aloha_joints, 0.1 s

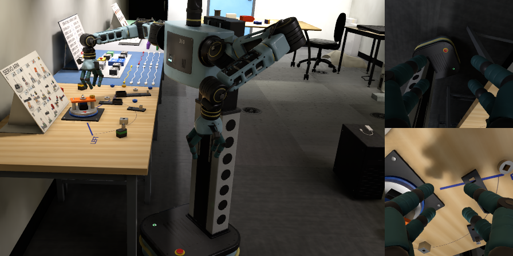R joints 98 110 -108 110 -92 83 -24, 295 -505 109, -3 7 -100, -91 -41 0, 36, tips 19 -26 131, 19 26 131, -19 26 131, -19 -26 131. L joints 30 120 -55 123 114 -62 163, 279 441 135, -6 -17 -98, 94 -34 1, 54, tips 19 35 131, 19 -35 131, -19 -35 131, -19 35 131. Torso joints 704. Base. Camera 980 1357 674, -54 -76 -37, -83 56 6
[0.531, 2.097, -0.962, 2.144, 1.990, -1.081, 2.838, 0.49, 0.019, 0.035, 0.131, 0.019, -0.035, 0.131, -0.019, -0.035, 0.131, -0.019, 0.035, 0.131, 1.714, 1.927, -1.882, 1.927, -1.601, 1.455, -0.416, 0.32, 0.019, -0.026, 0.131, 0.019, 0.026, 0.131, -0.019, 0.026, 0.131, -0.019, -0.026, 0.131, 0.704, 0.000, 0.000, 0.000]

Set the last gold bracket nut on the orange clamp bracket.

[0.531, 2.099, -0.960, 2.150, 1.989, -1.081, 2.843, 0.49, 0.019, 0.035, 0.131, 0.019, -0.035, 0.132, -0.019, -0.035, 0.132, -0.019, 0.035, 0.132, 1.714, 1.927, -1.884, 1.920, -1.599, 1.452, -0.423, 0.32, 0.019, -0.026, 0.131, 0.019, 0.027, 0.132, -0.019, 0.026, 0.131, -0.019, -0.027, 0.131, 0.704, 0.001, -0.025, -0.085]
